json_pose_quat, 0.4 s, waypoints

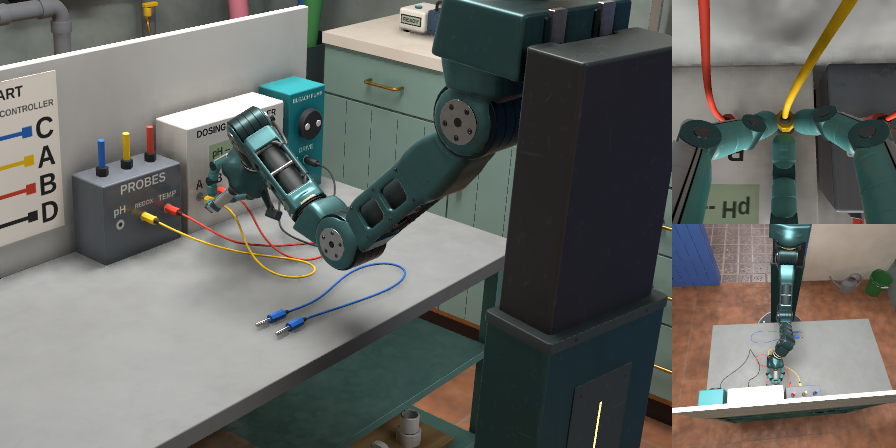R 701 23 83, 74 13 -66, 18 91 38, 11, tips 0 -14 152, 15 8 152, -9 5 150. Base. Camera -918 1075 849, 71 -59 -39, -62 -78 4
{"arm": {"position": [0.701, 0.023, 0.083], "rotation": [0.389, 0.162, 0.896, 0.140], "gripper": 0.011, "thumb": [0.000, -0.014, 0.152], "index": [0.015, 0.008, 0.152], "middle": [-0.009, 0.005, 0.150]}, "base": [0.000, 0.000, 0.000]}

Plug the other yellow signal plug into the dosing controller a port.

{"arm": {"position": [0.705, 0.024, 0.082], "gripper": 0.000, "thumb": [0.000, -0.009, 0.150], "index": [0.007, 0.003, 0.148], "middle": [-0.006, 0.004, 0.148]}}
